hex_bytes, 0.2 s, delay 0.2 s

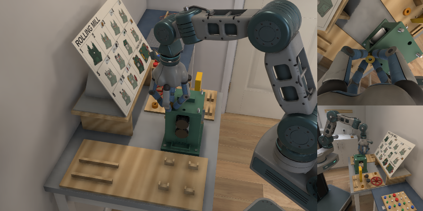R 39 675 834, 2 100 -1, 98 -2 -22, 23, tips 0 -21 157, 21 0 157, 0 21 158, -21 0 157. Base. Camera 849, 0 63 77, 100 0 0

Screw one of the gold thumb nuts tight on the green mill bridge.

8058048087F7820257D3A800800800800800800800800800800800800800800800
